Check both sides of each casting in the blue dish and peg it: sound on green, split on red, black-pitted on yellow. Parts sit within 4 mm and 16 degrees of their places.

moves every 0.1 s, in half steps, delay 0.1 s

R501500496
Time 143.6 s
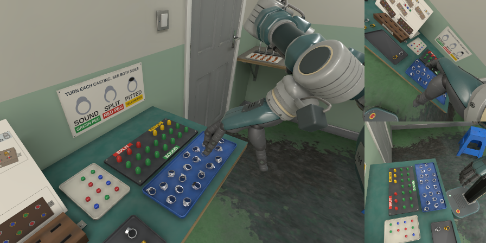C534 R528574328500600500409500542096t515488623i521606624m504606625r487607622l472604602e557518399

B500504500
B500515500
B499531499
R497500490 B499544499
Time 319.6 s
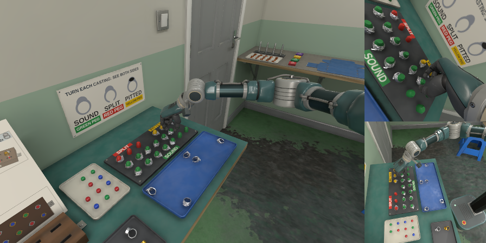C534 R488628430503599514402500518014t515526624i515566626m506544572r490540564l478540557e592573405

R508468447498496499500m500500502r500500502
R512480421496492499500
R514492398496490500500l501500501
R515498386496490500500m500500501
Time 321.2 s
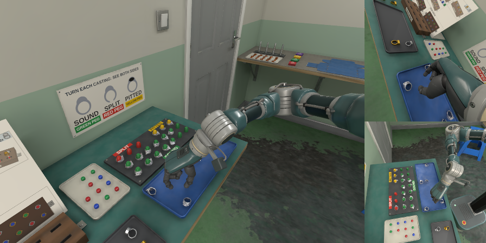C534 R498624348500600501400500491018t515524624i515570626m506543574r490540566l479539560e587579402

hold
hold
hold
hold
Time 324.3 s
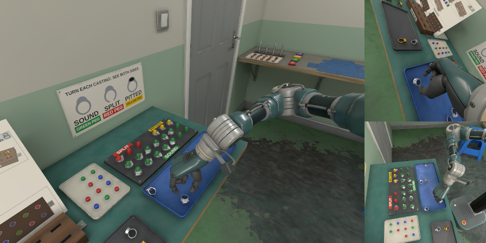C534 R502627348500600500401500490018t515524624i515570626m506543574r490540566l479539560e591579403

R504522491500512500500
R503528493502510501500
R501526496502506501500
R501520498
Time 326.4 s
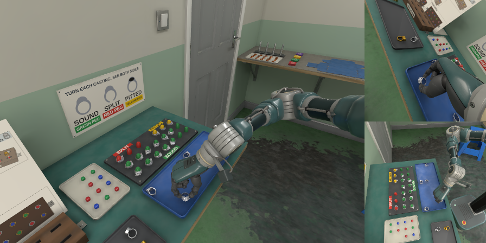C534 R503630347501600496400501497011t515528624i515564625m506544572r490540564l478540558e591582402

R509470510453508494500
R508474514443510493500
R506476517438512493500
R505472521436514494500
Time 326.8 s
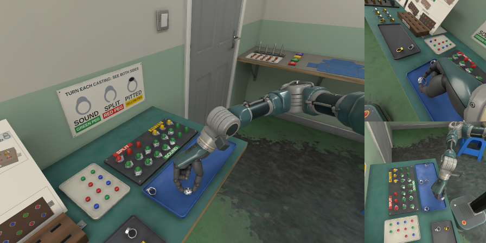C534 R504624348503592462400505502011t515528624i515564625m506544572r490540564l478540558e599577405

R502464527434514493500
R499456534434512493500
R497450542434512493500
R495446550434512493500
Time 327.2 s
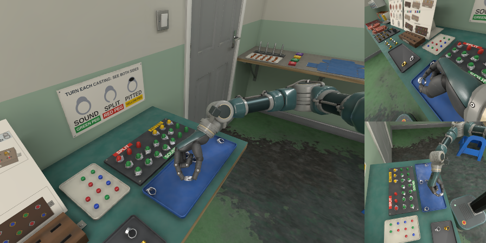C534 R504615354502565424401512508011t515528624i515564625m506544572r490540564l478540558e608577406

R494438560434512493500
R491436567436512492500
R491436572438510493500
R491444567446510494500e491530490
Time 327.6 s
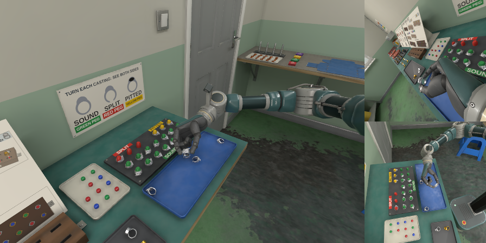C534 R503601367496524403403521509011t515528624i515564625m506544572r490540564l478540558e611580404

R494454560457508496500e489538485
R495470539471504497500e486534486
R500486517
hold
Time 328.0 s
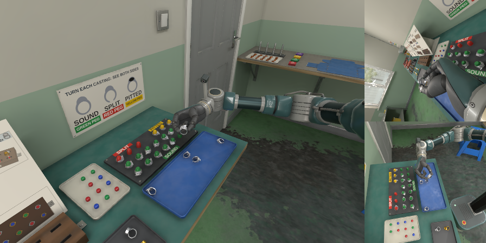C534 R501592378491497400404526508011t515528624i515564625m506544572r490540564l478540558e609587402

R501498496500500500500
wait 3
R502500494
hold
hold
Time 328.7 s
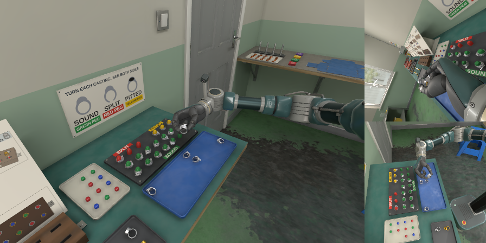C534 R501592378491496400404526507011t515528624i515564625m506544572r490540564l478540558e609587402

hold
R498514495515500500500
R496532494531498497500
R494550498546498497500
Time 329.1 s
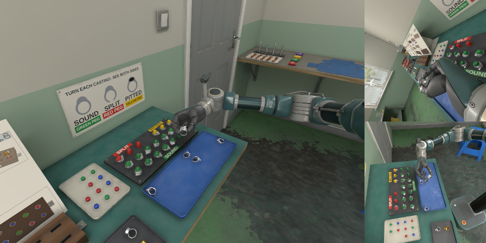C534 R501594378491503400404526509011t515528624i515564625m506544572r490540564l478540558e609587402

R495560507557498497500
R495566517566498496500
R495564528571498495500
R495558539571496494500
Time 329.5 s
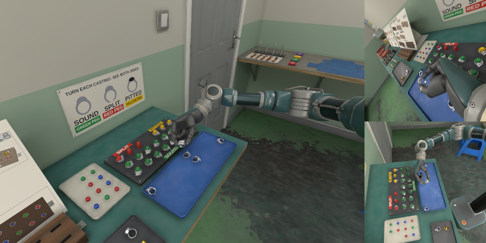C534 R500609381494544410404523518011t515528624i515564625m506544572r490540564l478540558e608583403

R495550552571496494500
R495538562573498494500
R496528569572498496500e490470509
R498516577571496495500e488470508
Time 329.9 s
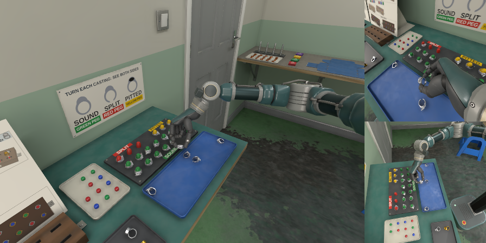C534 R499620394499583444405516526011t515528624i515564625m506544572r490540564l478540558e605578405

R496506582571496495500
R496498582569498495500
R495494578564498495500
R497496563555498496500
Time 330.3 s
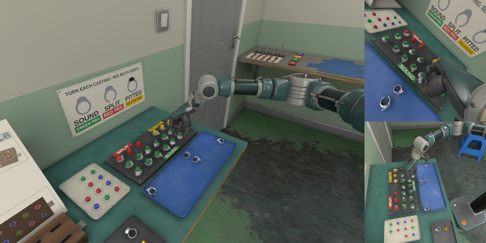C534 R498622414503599490405506529011t515528624i515564625m506544572r490540564l478540558e603573407

R497502546542498497500
R498510523522498498500
R500512506
R503510499502500501500
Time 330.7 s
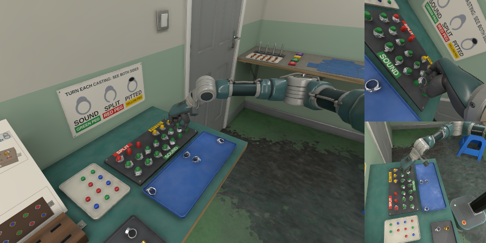C534 R497623423505599514404501528011t515528624i515564625m506544572r490540564l478540558e601572407

hold
hold
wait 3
R501496498
hold
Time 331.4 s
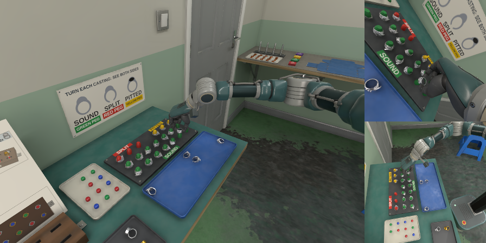C534 R498624424505599515404500529011t515528624i515564625m506544572r490540564l478540558e602573406

hold
hold
R501504496
R500510496
R500516496
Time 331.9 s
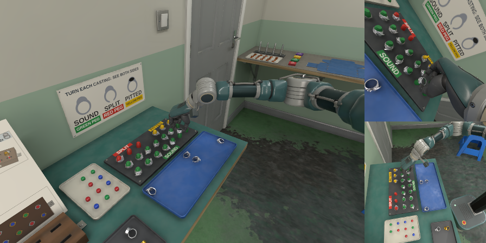C534 R498625424505599515404500529011t515528624i515564625m506544572r490540564l478540558e602573406

R501520496
R501522496
R501520496
R501514496
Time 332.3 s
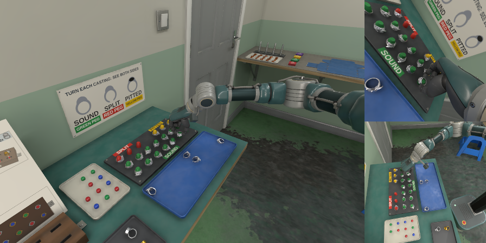C534 R497629423505599515404500529011t515528624i515564625m506544572r490540564l478540558e601574406

R501508496
hold
R501500498
hold
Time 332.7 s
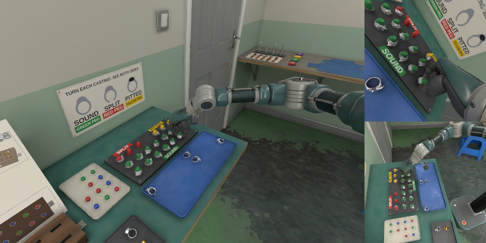C534 R497631423505599515404500529011t515528624i515564625m506544572r490540564l478540558e601575406

hold
R501496496t501502500i500499500
R501494496t500501500
R501492498t500499500i500501500
R501488498i500501500
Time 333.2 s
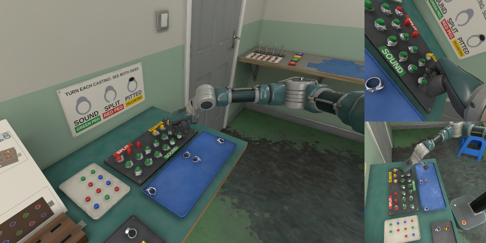C534 R498631423505599515404500529012t515527624i515564626m506544572r490540564l478540558e601575406

R501476498t500498500i500502500
R502464494500498500500t500497500i500503500
R511462478498490499500i500505500m500500501r500500501l500500501
R520468461494478500500m500500502
